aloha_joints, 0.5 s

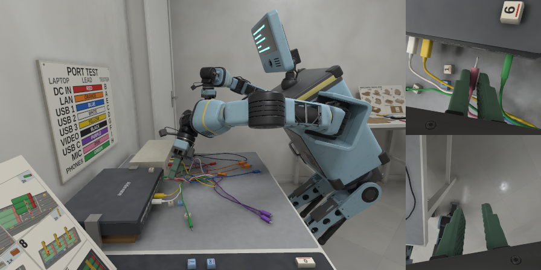R joints 147 49 -90 100 -73 102 -148, 511 -260 207, 3 2 -100, 35 -94 0, 23. L joints 139 37 -113 91 70 -86 50, 641 316 66, 33 45 -83, 0 -88 -48, 11. Torso joints 304. Base. Camera 513 1049 398, 2 -97 -25, -100 -2 -3
[2.432, 0.650, -1.974, 1.583, 1.215, -1.507, 0.869, 0.10, 2.557, 0.851, -1.576, 1.737, -1.272, 1.783, -2.579, 0.21, 0.304, 0.000, 0.000, 0.000]

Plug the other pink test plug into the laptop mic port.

[2.412, 0.643, -1.972, 1.560, 1.208, -1.488, 0.866, 0.00, 2.557, 0.851, -1.576, 1.737, -1.273, 1.783, -2.580, 0.21, 0.304, 0.000, 0.000, 0.000]
